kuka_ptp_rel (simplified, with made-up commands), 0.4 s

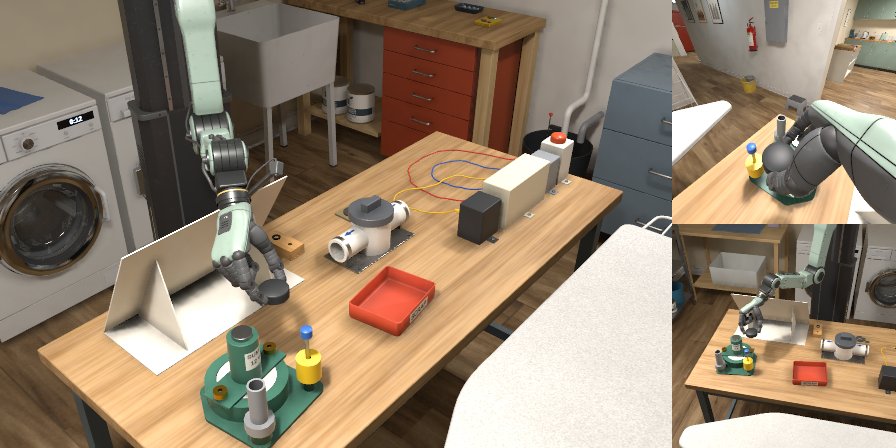R joints 15 6 105 -2 -64 50, 665 -124 1054, 43 32 -84, 59 -80 0, 34, tips 20 19 149, 20 89 150, 8 55 75, -14 51 68. Torso joints 831. Base. Camera 1600 -532 1819, -73 43 -53, 51 86 -1

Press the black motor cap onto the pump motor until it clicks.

PTP_REL {A1 10.26, A2 7.56, A3 -11.60, A4 15.27, A5 2.16, A6 -19.70}
GRIP(18.7)
